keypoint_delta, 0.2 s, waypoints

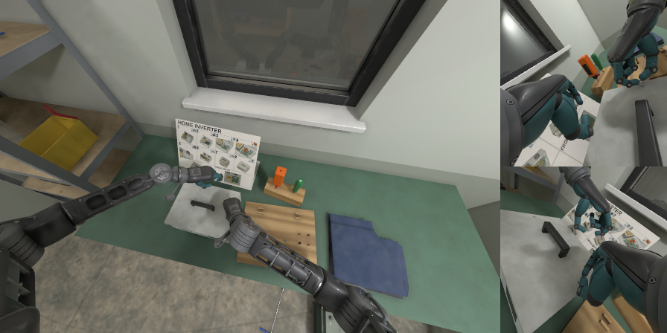R -86 697 197, -11 99 11, -30 -14 94, 0, tips 18 36 106, 19 54 108, 7 45 63, -10 43 55. L -154 662 314, 33 94 10, -89 34 -29, 15, tips 18 -26 107, 17 -68 108, 6 -43 74, -10 -40 66. Base. Head 11 59. Camera 827, 0 86 52, 100 0 0

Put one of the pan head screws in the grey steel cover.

R500501500t501506497i501494496r500500500 L500500500496502499504498501t500501500m500500500r500500499 E500500
